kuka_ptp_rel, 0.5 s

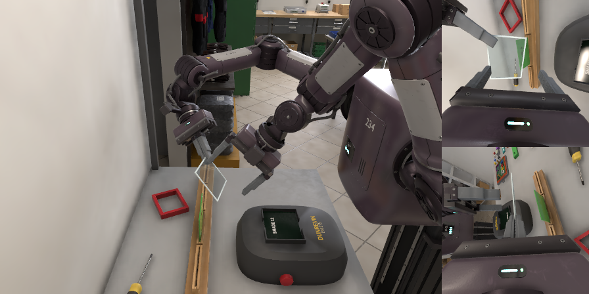R joints 107 43 -107 86 -63 65 -101, 476 -94 233, -40 71 -57, 77 -8 -64, 1. L joints 150 2 -114 128 -57 1 108, 419 -23 235, 63 -6 -77, -74 25 -62, 104. Torso joints 678. Base. Camera 438 612 666, 0 -87 -49, -100 -1 1

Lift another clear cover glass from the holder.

R: PTP_REL {A1 -2.50, A2 -0.61, A3 3.15, A4 -0.78, A5 0.42, A6 1.82, A7 4.59}
R: GRIP(0.2)
L: PTP_REL {A1 0.78, A2 -0.83, A3 -0.81, A4 -0.51, A5 -0.64, A6 -3.95, A7 -1.40}
